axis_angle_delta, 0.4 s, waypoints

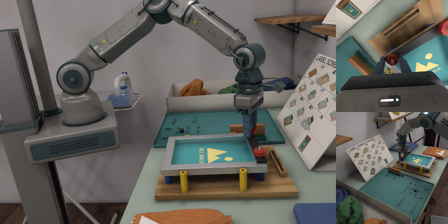R 557 -317 903, 0 1 -100, -76 -65 -1, 40. Base. Camera 147 -1045 1256, 20 93 -32, 96 -25 -10

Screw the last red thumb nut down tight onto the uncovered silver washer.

position: -0.1 0.0 0.0; rotation: 0.01 0.00 1.00 23.5
